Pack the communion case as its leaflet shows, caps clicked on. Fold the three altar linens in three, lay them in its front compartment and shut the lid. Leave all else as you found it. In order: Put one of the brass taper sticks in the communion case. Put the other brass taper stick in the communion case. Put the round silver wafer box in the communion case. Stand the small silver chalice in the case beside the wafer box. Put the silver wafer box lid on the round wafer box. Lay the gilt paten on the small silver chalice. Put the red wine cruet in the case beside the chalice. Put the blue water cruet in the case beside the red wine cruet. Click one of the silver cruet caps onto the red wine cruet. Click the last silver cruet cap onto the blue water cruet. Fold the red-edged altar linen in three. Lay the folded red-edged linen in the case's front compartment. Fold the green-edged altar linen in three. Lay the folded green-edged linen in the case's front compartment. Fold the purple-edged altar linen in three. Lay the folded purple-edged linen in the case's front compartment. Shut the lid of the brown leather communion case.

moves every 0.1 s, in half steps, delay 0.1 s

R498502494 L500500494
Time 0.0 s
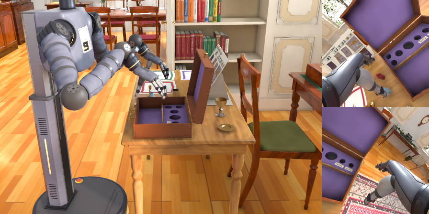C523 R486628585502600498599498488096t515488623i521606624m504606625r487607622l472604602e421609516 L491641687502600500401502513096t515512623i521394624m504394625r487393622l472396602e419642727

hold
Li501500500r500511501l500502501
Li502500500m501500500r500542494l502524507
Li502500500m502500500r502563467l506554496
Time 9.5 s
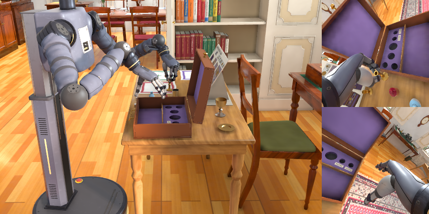C523 R486628585501600498599498487096t515488623i521606624m504606625r487607622l472604602e421609516 L513645683500600501435500576009t516466624i524444625m507442625r490458556l478459551e441629735

L537518436
L531534452
L522550472
L514554488500500500500
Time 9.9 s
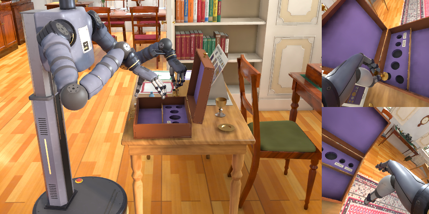C523 R486629585501600498599498487096t515488623i521606624m504606625r487607622l472604602e421609516 L521651671500600501435499576009t516466624i524444625m507442625r490458556l478459551e446632726

L508550494
L504540496
L502528496
L502514498
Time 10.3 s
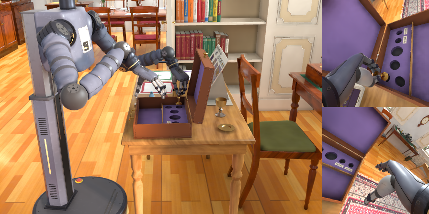C523 R486628585501600498599498487096t515488623i521606624m504606625r487607622l472604602e421609516 L522660670499600500435499576009t516466624i524444625m507442625r490458556l478459551e444633725

L500506498
hold
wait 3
L500504498
L502506500
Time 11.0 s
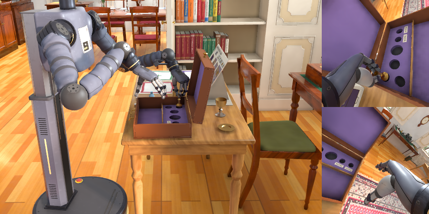C523 R486628585501600498599498487096t515488623i521606624m504606625r487607622l472604602e421609516 L523661670500600500435500576009t516466624i524444625m507442625r490458556l478459551e444633725

L504508500
L502510500
L500512498
L500512496
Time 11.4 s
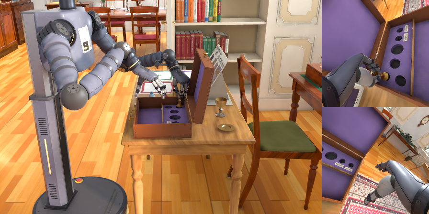C523 R486629585501600498599498487096t515488623i521606624m504606625r487607622l472604602e421609516 L523663671500600500435500576009t516466624i524444625m507442625r490458556l478459551e444634725

L500512496
L498514498
L498514498
L500514496
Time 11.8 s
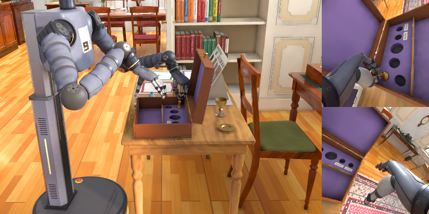C523 R486628585501600498599498487096t515488623i521606624m504606625r487607622l472604602e421609516 L523665671500600500435500576009t516466624i524444625m507442625r490458556l478459551e443634725

L500514496
L498512496
L498512496
L500514498
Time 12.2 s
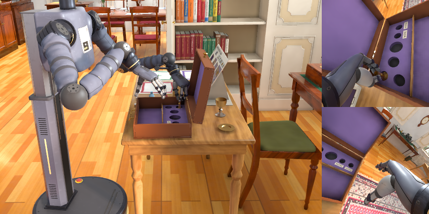C523 R486628585501600498599498487096t515488623i521606624m504606625r487607622l472604602e421609516 L523668671500600500435500576009t516466624i524444625m507442625r490458556l478459551e442635724

L500512498
R500502496500500500500 L500498498
L500498498
hold
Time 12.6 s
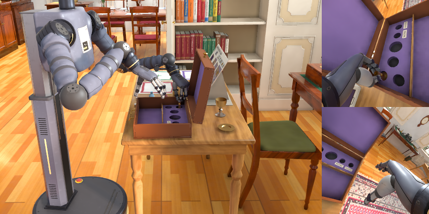C523 R486628585502600498599498488096t515488623i521606624m504606625r487607622l472604602e422609516 L523668671500600500435500576009t516467624i524444625m507442625r490458556l478459551e442635724

hold
hold
hold
R500506494 Lt501490497i499506498m499505498
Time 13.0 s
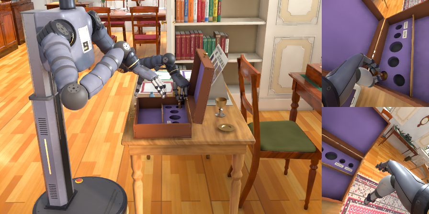C523 R486628585502600498599498488096t515488623i521606624m504606625r487607622l472604602e422609516 L523668671500600500435500576009t516467624i524444625m507442625r490458556l478459551e442635724

Lt500499500i500501500m500501500
Lt500501500i500499500m500499500
Lt500502500i500497500m500497500
Lt500503500i500496500m500496500
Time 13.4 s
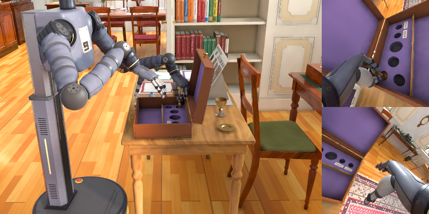C523 R486628585502600498599498488096t515488623i521606624m504606625r487607622l472604602e422609516 L523668671500600500435500576012t515469625i525443626m506441625r490458556l478459551e442635725

Lt500505500i500492500m500494500r500501502l500501501
Li499494500m500494500r500501504l500501503
Lt500501500i499496500m500494500l501502506
L500504496500500500500r500501506
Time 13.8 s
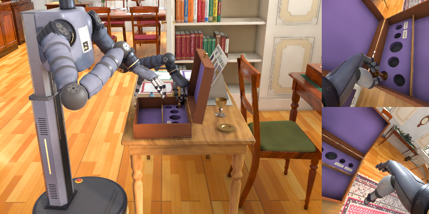C523 R486628585502600498599498488096t515488623i521606624m504606625r487607622l472604602e422609516 L523668671500600500435500576023t515473625i524435626m506436625r490459559l478460553e442635725

L500500496m500496501l500500503
L500492498r500501505l500500503
L500476498r500500502l500500502
L498464496m500501500r500500502
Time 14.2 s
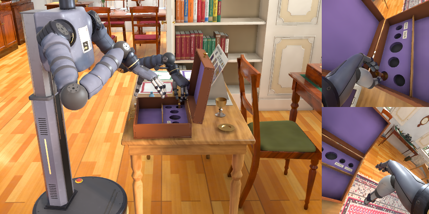C523 R486628585502600498599498488096t515488623i521606624m504606625r487607622l472604602e422609516 L523666671500600500435500576025t515472625i524434626m506431625r490460565l479461558e443634725

L490454500m500502500l500500501
L480450504m500503500
L470452516
L464462528m500501500
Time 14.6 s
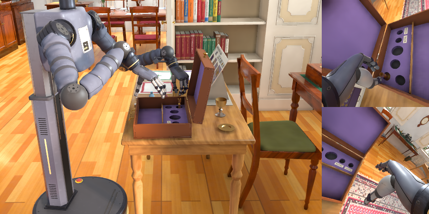C523 R486628585502600498599498488096t515488623i521606624m504606625r487607622l472604602e421609516 L521655672501600500435500576023t515472625i524434626m506434625r490460566l478461559e443632729

L481478546
L505490562
L523498570
L529504572
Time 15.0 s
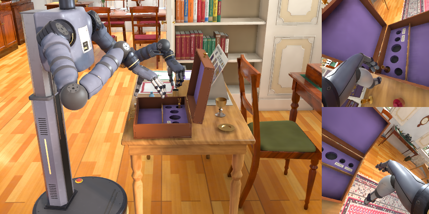C523 R486628585502600498599498488096t515488623i521606624m504606625r487607622l472604602e421609516 L518650684500600500435500576023t515472625i524434626m506434625r490460566l478461559e440628737

L535504570
L541506565
L549508559
L553510557
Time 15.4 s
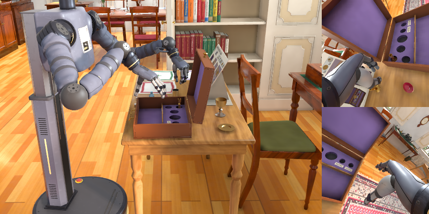C523 R486628585502600498599498488096t515488623i521606624m504606625r487607622l472604602e421609516 L527651700500600500435500576023t515472625i524434626m506434625r490460566l478461559e443623741

L555510553
L551514549
L536528536
L522540520
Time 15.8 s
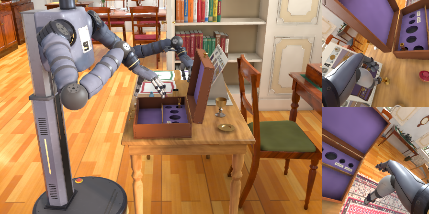C523 R486628585502600498599498488096t515488623i521606624m504606625r487607622l472604602e421609516 L539654712500600500435500576023t515472625i524434626m506434625r490460566l478461559e449620739

L510544506
L502540500
L498530496
L498518496
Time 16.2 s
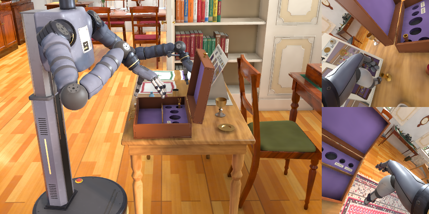C523 R486628585502600498599498488096t515488623i521606624m504606625r487607622l472604602e421609516 L541663714500600500435500576023t515472625i524434626m506434625r490460566l478461559e449622738

L498510498
hold
hold
L498500496
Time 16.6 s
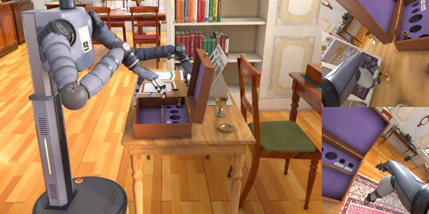C523 R486628585502600498599498488096t515488623i521606624m504606625r487607622l472604602e421609516 L541664714500600500435500576023t515472625i524434626m506434625r490460566l478461559e449622737

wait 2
L498502498t500504500i500496500m500496500
L498504498i500495500m500495500
L498508496
L498510496
L500512496
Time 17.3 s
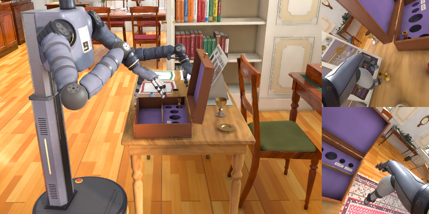C523 R486628585502600498599498488096t515488623i521606624m504606625r487607622l472604602e422609516 L541665714500600500435500576032t515476625i524430626m506430625r490460566l478461559e449622737

L500516496
L498516496
L498516498
L498514498
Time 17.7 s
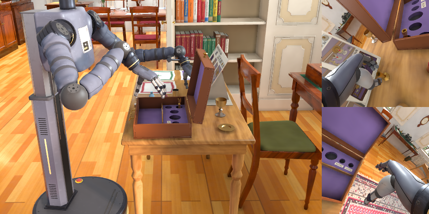C523 R486628585502600498599498488096t515488623i521606624m504606625r487607622l472604602e422609516 L541668714500600500435500576032t515476625i524429626m506429625r490460566l478461559e449623736

L498512496
L498508496
hold
L498502498
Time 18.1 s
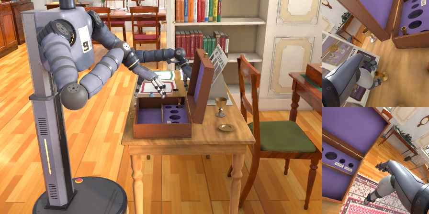C523 R486628585502600498599498488096t515488623i521606624m504606625r487607622l472604602e422609516 L541671714500600500435500576032t515476625i524429626m506429625r490460566l478461559e448624736

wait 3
Lt500493500i500506500m500505500
hold
Lt500494500i500506500m500506500
Lt500495500i500506500m500506500
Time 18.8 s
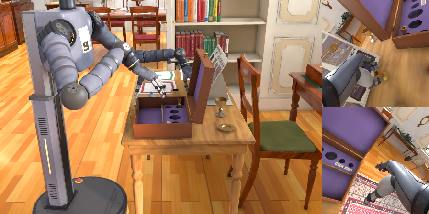C523 R486628585502600498599498488096t515488623i521606624m504606625r487607622l472604602e422609516 L541671714500600500435500576021t515471625i524435626m506434626r490460566l478461559e448624736

Lt500495500i500506500m500506500
Lt500495500i500506500m500506500
Lt500499500i500507500m500506500
Lt500498499i500503499m500501499
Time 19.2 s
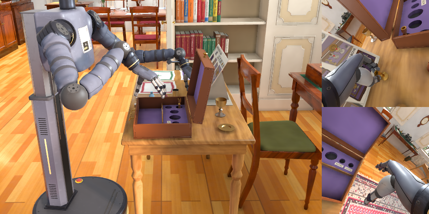C523 R486628585502600498599498488096t515488623i521606624m504606625r487607622l472604602e422609516 L541671714500600500435500576012t515467625i524441626m506440626r490460566l478461559e448624736

Lt500490497i499504498m500503498r500500499l501500499
Lt501482494i498505497m499505497r500500497l501500497
Lt502480493i498508497m499508496
Li498509497r500500497l501500497
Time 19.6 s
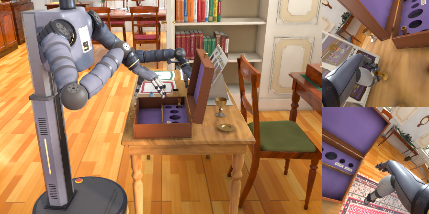C523 R486628585502600498599498488096t515488623i521606624m504606625r487607622l472604602e422609516 L541671714500600500435500576009t515465624i524441626m506441625r490460564l479461557e448624736

Lt502483494r500500497
Lr500500497l500500498
Lr500500497l500500498
hold
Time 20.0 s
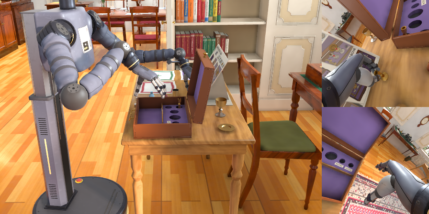C523 R486628585502600498599498488096t515488623i521606624m504606625r487607622l472604602e422609516 L541671714500600500435500576009t515465624i524442626m506441625r490460560l479461554e448624736

Lr500499497l500499498
hold
hold
Li498510496r499499498l500499499
hold
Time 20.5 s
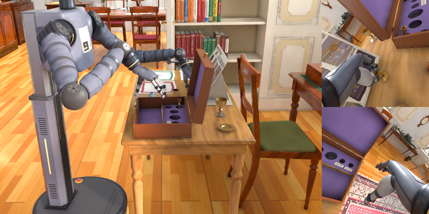C523 R486628585502600498599498488096t515488623i521606624m504606625r487607622l472604602e422609516 L541671714500600500435500576009t515465624i524442626m506441625r490459558l479460552e448624736

hold
Lr500498499l500499499
hold
hold
L498494498
